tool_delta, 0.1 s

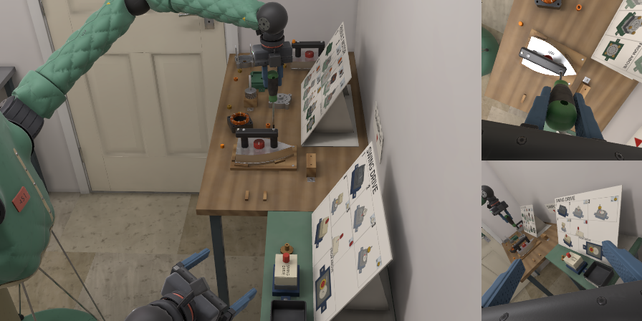R -70 834 758, 58 22 78, 73 27 -63, 110. L 52 863 1547, -1 100 6, 99 0 15, 31. Base. Camera 1151, -3 60 80, 100 5 0

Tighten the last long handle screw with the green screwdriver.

R500500500500500500500 L501500500500500501490 B500500500
